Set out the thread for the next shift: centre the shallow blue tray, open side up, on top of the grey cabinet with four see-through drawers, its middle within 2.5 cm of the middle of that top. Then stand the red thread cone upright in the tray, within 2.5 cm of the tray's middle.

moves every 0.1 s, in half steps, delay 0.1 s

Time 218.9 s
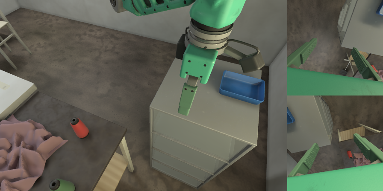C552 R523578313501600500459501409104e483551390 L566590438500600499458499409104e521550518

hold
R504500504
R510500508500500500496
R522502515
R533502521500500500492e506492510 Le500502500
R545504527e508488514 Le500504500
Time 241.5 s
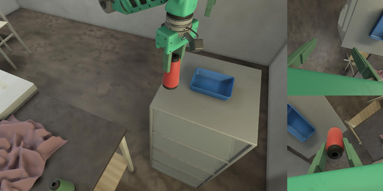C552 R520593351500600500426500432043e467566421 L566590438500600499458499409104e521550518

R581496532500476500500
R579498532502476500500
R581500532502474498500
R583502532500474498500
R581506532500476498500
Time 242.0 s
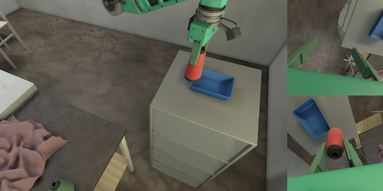C552 R540593359500600500443500418043e472565415 L566590438500600499458499409104e521550518

R579508530500476498500
R575518530500478498500
R571532532500482500500
R557546526500490500500
R542556517
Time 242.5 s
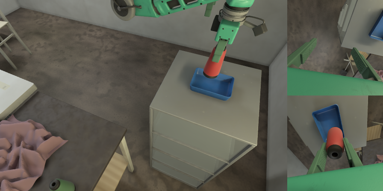C552 R559598367500600500459500409043e482568411 L566590438500600499458499409104e521550518

R524558507
R514554502
R506546500
R502536500
R500522500
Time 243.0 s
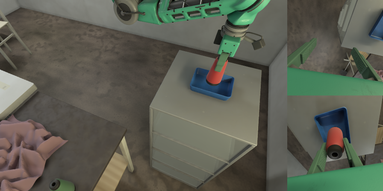C552 R564611369500600500459500409043e483571411 L566590438500600499458499409104e521550518

R498512498
hold
R500502500
hold
hold
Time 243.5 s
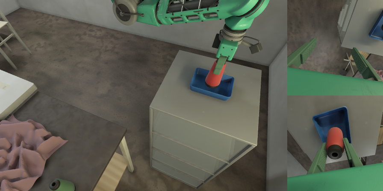C552 R564614369501600500459500409043e483572411 L566590438500600499458499409104e521550518

hold
R500500498
R500504498
R500508500
R500510500
R500512500
R498512498
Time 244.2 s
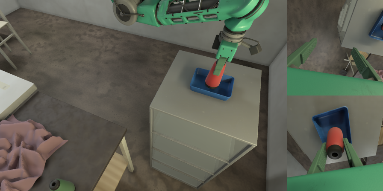C552 R564615369501600500459500409043e482572411 L566590438500600499458499409104e521550518

R498512498
R500510500
R500508500
R500506500
hold
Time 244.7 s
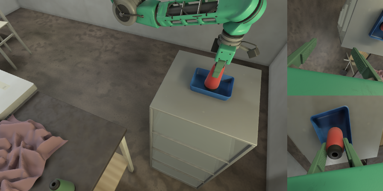C552 R564618368501600500459500409043e482573412 L566590438500600499458499409104e521550518

hold
hold
R500502500
R500504500
hold
hold
R500504500500500500540
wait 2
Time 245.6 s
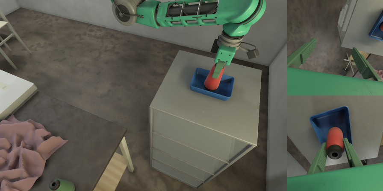C552 R564619368500600500459500409043e482573412 L566590438500600499458499409104e521550518

hold
hold
hold
hold
hold
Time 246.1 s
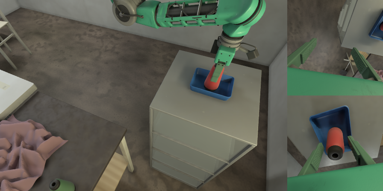C552 R564619368500600500459500409075e482573412 L566590438500600499458499409104e521550518

hold
hold
R500496500
R500488500
R502478498500500500508
R502468498
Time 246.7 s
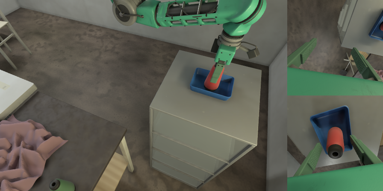C552 R564618368501600500459501409083e482573412 L566590438500600499458499409104e521550518

R502454498500500500517
R500442500
R498432500500500500520
R496426496
R488426486
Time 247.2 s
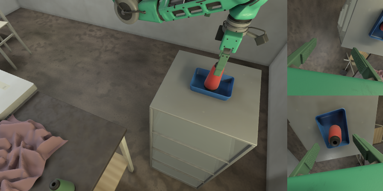C552 R564606368501600500459500409098e484571410 L566590438500600499458499409104e521550518

R479432473
R469440461
R463450455
R457460449
R455470445
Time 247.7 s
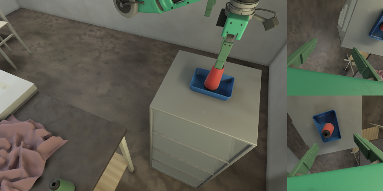C552 R557589360501600500459501409104e485563408 L566590438500600499458499409104e521550518

R454478443
R454482441
R454484439
R456490441
R465492449
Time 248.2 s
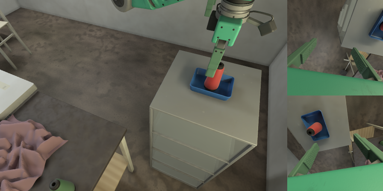C552 R546584345501600501459501409104e483557405 L566590438500600499458499409104e521550518

R471496459
R479496469
R487498480
R496498488
R498500496
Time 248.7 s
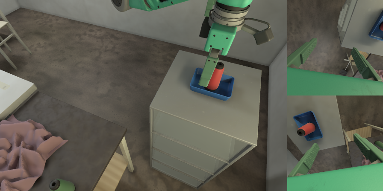C552 R540583337501600501459501409104e483556402 L566590438500600499458499409104e521550518

hold
hold
hold
hold
hold
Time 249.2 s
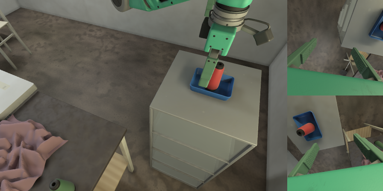C552 R540583337501600500459501409104e483556402 L566590438500600499458499409104e521550518

hold
hold
hold
hold
hold
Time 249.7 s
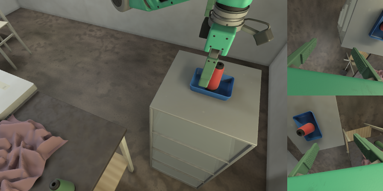C552 R540583337501600500459500409104e483556402 L566590438500600499458499409104e521550518

done
